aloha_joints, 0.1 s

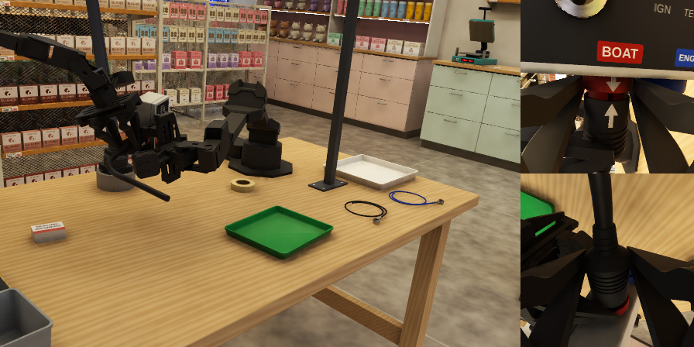R joints 66 -4 109 3 46 -56, 226 -75 179, 17 47 -87, -82 -42 -39, 33. L joints 54 57 43 84 113 -3, 205 -43 184, -97 -22 -3, -1 15 -99, 36. Camera 1154 -553 477, -69 65 -32, 66 75 8
[0.937, 0.995, 0.747, 1.467, 1.967, -0.055, 0.54, 1.156, -0.075, 1.901, 0.046, 0.798, -0.981, 0.51]

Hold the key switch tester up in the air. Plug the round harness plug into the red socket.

[0.938, 0.995, 0.748, 1.467, 1.968, -0.055, 0.48, 1.154, -0.075, 1.901, 0.050, 0.796, -0.990, 0.43]
